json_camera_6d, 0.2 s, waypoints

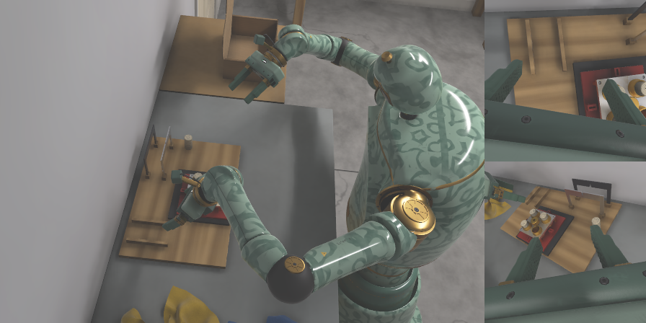R -4 -196 1516, -71 70 -2, -58 -57 58, 66. L -162 121 1363, -57 35 74, 39 -68 62, 110. Camera 1234, 6 -65 -75
{"right": {"position": [-0.004, -0.196, 1.516], "rotation": [-0.399, -0.427, -0.812, -0.581, -0.567, 0.584], "gripper": 0.066}, "left": {"position": [-0.162, 0.121, 1.363], "rotation": [-0.720, -0.646, -0.254, 0.389, -0.679, 0.622], "gripper": 0.110}}

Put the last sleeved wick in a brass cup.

{"right": {"position": [-0.049, -0.171, 1.530], "rotation": [-0.509, -0.395, -0.765, -0.468, -0.619, 0.631], "gripper": 0.057}, "left": {"position": [-0.170, 0.135, 1.345], "rotation": [-0.696, -0.684, -0.219, 0.452, -0.654, 0.606], "gripper": 0.110}}
